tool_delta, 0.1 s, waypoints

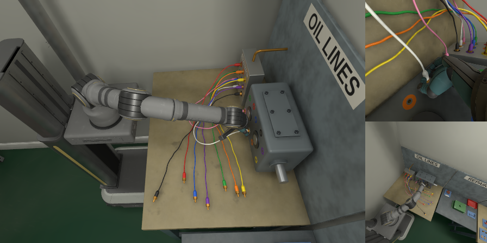R 217 771 428, 57 78 -26, -4 34 94, 4, tips 17 29 89, 15 52 92, 6 38 53. Base. Camera 810, -6 84 54, 100 7 0

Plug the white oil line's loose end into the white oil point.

R516495463505502512505t500496500i500503499m500500500 B500500500
